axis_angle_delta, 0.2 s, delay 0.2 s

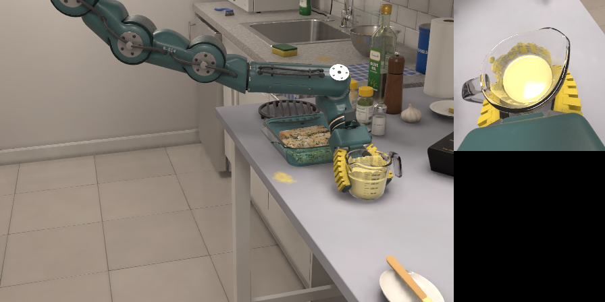R 544 -301 22, 3 -78 -63, -100 -4 0, 77. Base. Camera -26 -1342 592, 23 89 -39, 97 -25 -2

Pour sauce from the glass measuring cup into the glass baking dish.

position: 0.0 0.0 1.0; rotation: 0.82 -0.20 0.53 0.1; gripper: 6.7
